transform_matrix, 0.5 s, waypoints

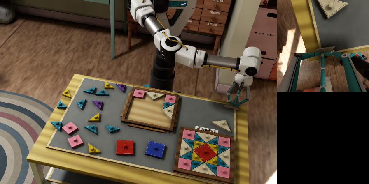R 520 253 852, 0 0 -100, -88 -48 0, 9, tips 0 -13 199, 8 5 199, -9 6 199. Base. Camera 1579 -434 1992, -71 13 -69, 13 99 5
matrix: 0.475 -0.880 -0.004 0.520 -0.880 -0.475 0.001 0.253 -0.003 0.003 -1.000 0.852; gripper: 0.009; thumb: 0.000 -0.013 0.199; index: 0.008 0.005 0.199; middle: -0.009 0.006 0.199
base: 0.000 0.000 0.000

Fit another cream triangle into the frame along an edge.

matrix: 0.545 -0.838 -0.006 0.518 -0.838 -0.545 0.000 0.225 -0.004 0.005 -1.000 0.889; gripper: 0.000; thumb: 0.000 -0.004 0.197; index: -0.003 -0.001 0.195; middle: 0.003 -0.002 0.195
